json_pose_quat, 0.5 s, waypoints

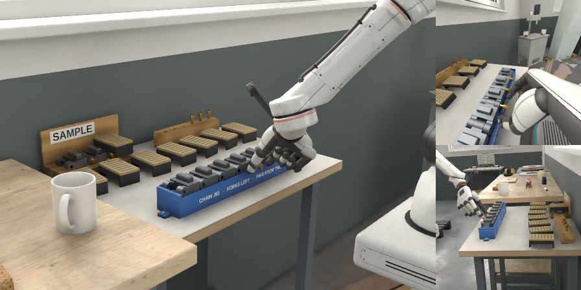R 477 127 64, 60 -1 -80, -1 -100 0, 31, tips 22 30 177, 21 103 178, 9 63 99, -14 58 88, -31 56 82. Base. Camera -287 1168 538, 63 -71 -32, -75 -66 2
{"arm": {"position": [0.477, 0.127, 0.064], "rotation": [0.001, 0.948, -0.007, 0.319], "gripper": 0.031, "thumb": [0.022, 0.030, 0.177], "index": [0.021, 0.103, 0.178], "middle": [0.009, 0.063, 0.099], "ring": [-0.014, 0.058, 0.088], "little": [-0.031, 0.056, 0.082]}, "base": [0.000, 0.000, 0.000]}

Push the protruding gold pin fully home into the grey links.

{"arm": {"position": [0.464, 0.132, 0.065], "rotation": [-0.003, 0.953, 0.005, 0.303], "gripper": 0.032, "middle": [0.008, 0.062, 0.104], "ring": [-0.014, 0.057, 0.093], "little": [-0.030, 0.056, 0.084]}}
